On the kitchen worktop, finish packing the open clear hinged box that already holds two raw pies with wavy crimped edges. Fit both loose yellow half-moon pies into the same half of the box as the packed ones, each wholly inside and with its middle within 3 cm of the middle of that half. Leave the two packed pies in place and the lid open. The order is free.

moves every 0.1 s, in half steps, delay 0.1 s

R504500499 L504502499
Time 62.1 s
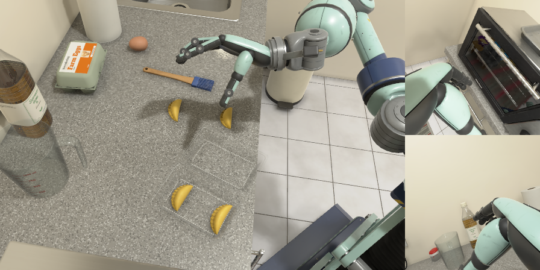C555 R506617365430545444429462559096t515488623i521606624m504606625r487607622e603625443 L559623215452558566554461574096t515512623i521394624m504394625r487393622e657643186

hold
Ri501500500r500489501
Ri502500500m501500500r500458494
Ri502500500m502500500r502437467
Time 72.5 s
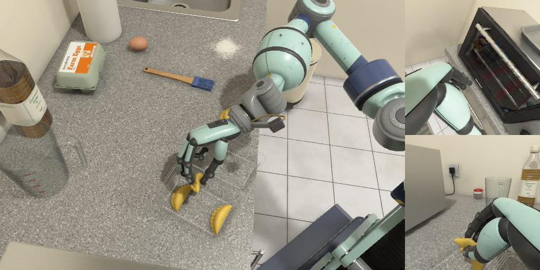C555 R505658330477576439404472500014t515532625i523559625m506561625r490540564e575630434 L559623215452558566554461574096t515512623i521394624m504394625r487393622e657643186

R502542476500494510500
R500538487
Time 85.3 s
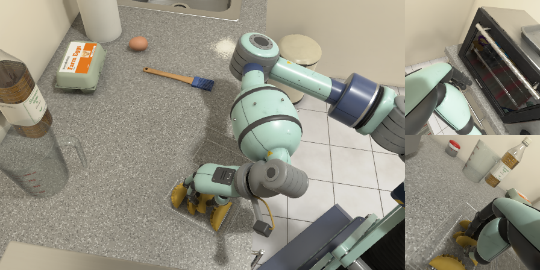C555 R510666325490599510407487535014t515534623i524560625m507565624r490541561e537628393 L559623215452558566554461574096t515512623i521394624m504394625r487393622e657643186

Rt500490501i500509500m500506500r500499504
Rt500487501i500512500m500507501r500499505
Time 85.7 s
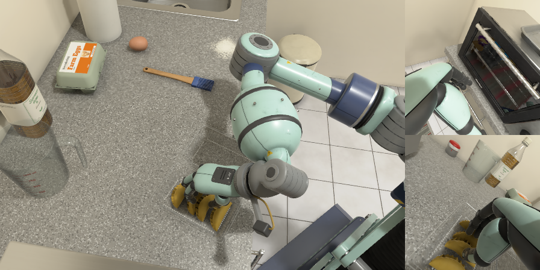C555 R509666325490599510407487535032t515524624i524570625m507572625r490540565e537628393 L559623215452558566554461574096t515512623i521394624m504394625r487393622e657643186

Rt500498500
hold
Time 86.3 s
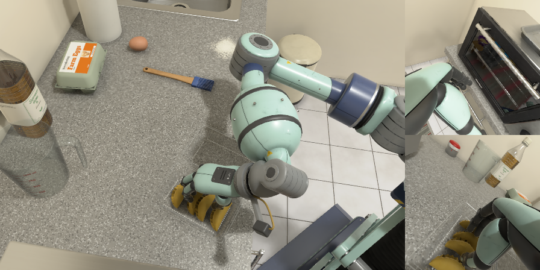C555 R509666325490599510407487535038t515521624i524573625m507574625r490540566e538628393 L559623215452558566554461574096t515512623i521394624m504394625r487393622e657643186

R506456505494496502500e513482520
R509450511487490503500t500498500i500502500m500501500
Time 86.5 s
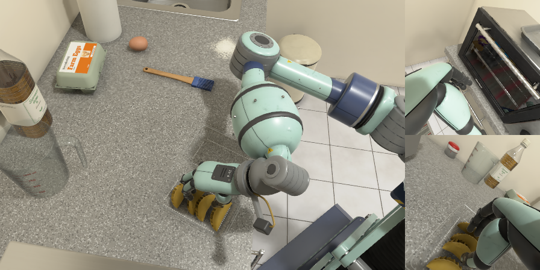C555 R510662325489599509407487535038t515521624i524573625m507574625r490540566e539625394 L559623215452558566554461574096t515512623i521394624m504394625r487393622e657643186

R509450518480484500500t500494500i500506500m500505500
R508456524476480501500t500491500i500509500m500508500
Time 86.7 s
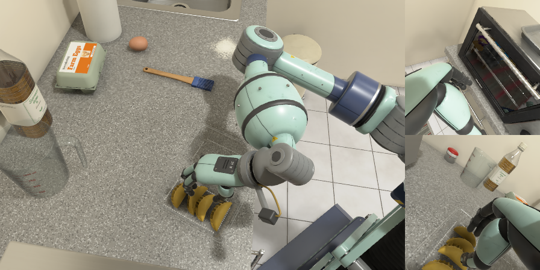C555 R510656326488599503406488531040t515520624i524574625m507574625r490540566e541626400 L559623215452558566554461574096t515512623i521394624m504394625r487393622e657643186

R506460528472480503500t500491500i500509500m500509500
R509462531471480502500
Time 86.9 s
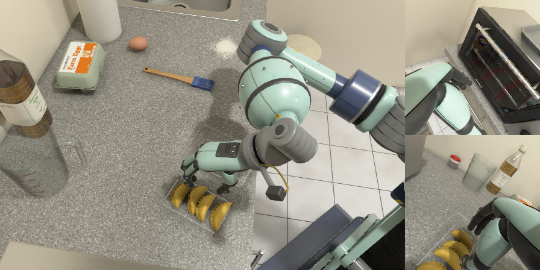C555 R511652329488599492404491525051t515514624i524580625m507580625r490540566e546628408 L559623215452558566554461574096t515512623i521394624m504394625r487393622e657643186

R508464534473478501500
R508470537473478501500
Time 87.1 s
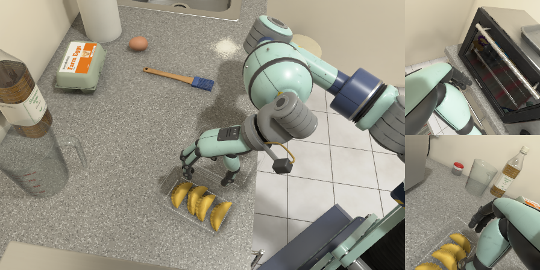C555 R511648332489598481402492518059t515510624i524584625m507584625r490540566e551631416 L559623215452558566554461574096t515512623i521394624m504394625r487393622e657643186

R507472542473480501500
R508474544472480503500
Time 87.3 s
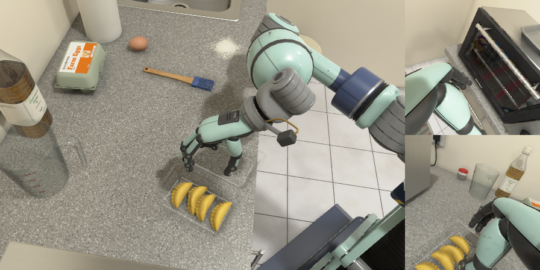C555 R512645336491595470401494511059t515510624i524584625m507584625r490540566e558635423 L559623215452558566554461574096t515512623i521394624m504394625r487393622e657643186

R507478542475480504500
R507482535478484501500
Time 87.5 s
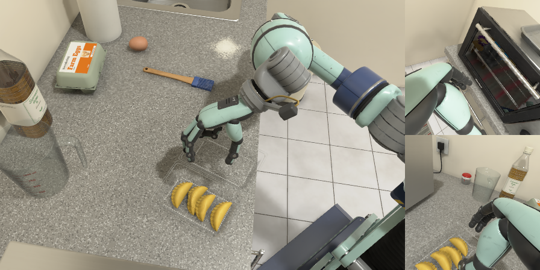C555 R512642340492591460400493504060t515510624i524584625m507584625r490540566e565640429 L559623215452558566554461574096t515512623i521394624m504394625r487393622e657643186

R504490522486492501500
hold
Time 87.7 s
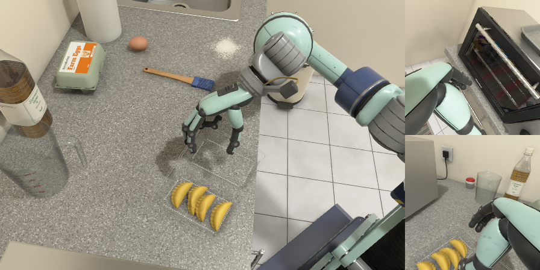C555 R512640343494588453400493499060t515510624i524584625m507584625r490540566e569643432 L559623215452558566554461574096t515512623i521394624m504394625r487393622e657643186

R503500498
hold
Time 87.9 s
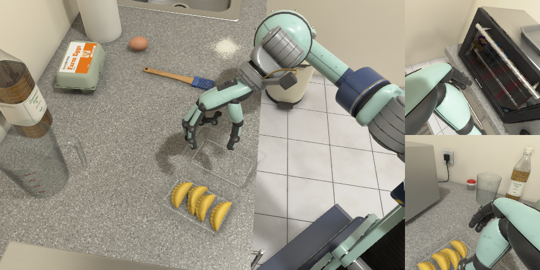C555 R512640344494588452400492499060t515510624i524584625m507584625r490540566e569643432 L559623215452558566554461574096t515512623i521394624m504394625r487393622e657643186

hold
hold
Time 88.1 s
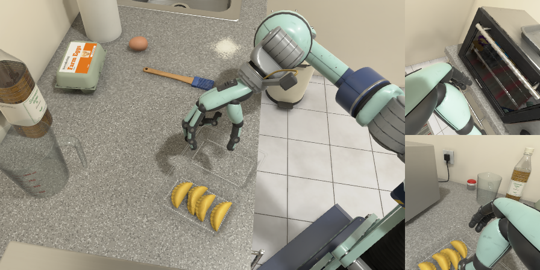C555 R512640343494588452400493499060t515510624i524584625m507584625r490540566e569643432 L559623215452558566554461574096t515512623i521394624m504394625r487393622e657643186

hold
hold
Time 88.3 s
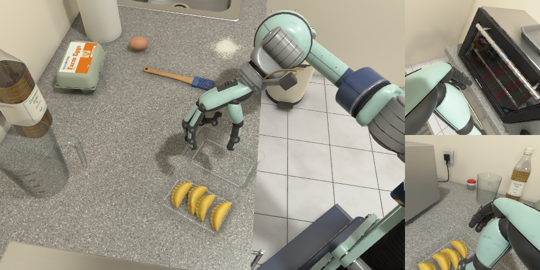C555 R512640344494588452400493499060t515510624i524584625m507584625r490540566e569643432 L559623215452558566554461574096t515512623i521394624m504394625r487393622e657643186

hold
hold
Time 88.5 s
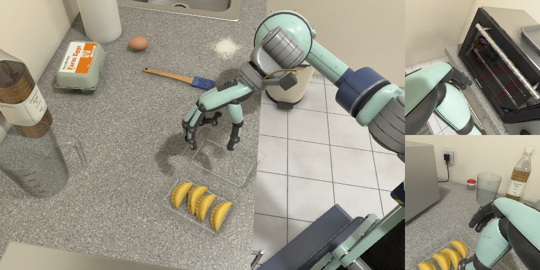C555 R512640343494588453400493499060t515510624i524584625m507584625r490540566e569643432 L559623215452558566554461574096t515512623i521394624m504394625r487393622e657643186

hold
hold
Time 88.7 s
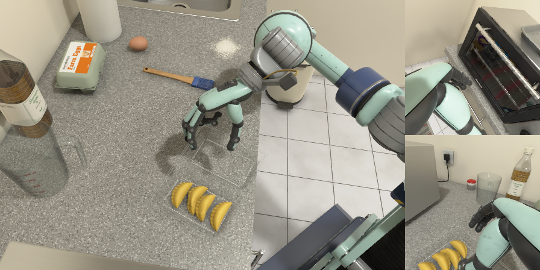C555 R512640344494588453400493499060t515510624i524584625m507584625r490540566e569643432 L559623215452558566554461574096t515512623i521394624m504394625r487393622e657643186

hold
hold
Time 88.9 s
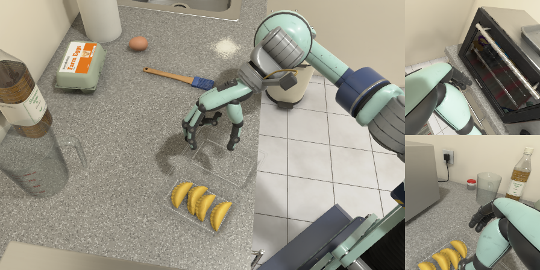C555 R512640344494588453400493499060t515510624i524584625m507584625r490540566e569643432 L559623215452558566554461574096t515512623i521394624m504394625r487393622e657643186

hold
hold
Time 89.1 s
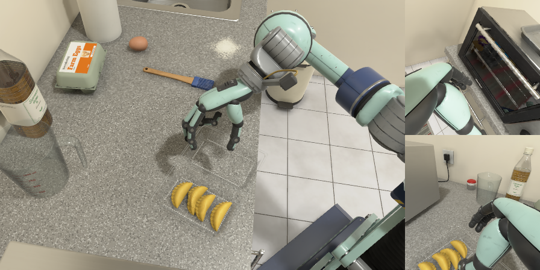C555 R512640343494588453400493499060t515510624i524584625m507584625r490540566e569643432 L559623215452558566554461574096t515512623i521394624m504394625r487393622e657643186

hold
hold
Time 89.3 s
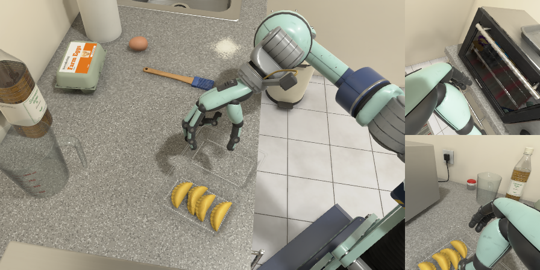C555 R512640343494588453400493499060t515510624i524584625m507584625r490540566e569643432 L559623215452558566554461574096t515512623i521394624m504394625r487393622e657643186

done
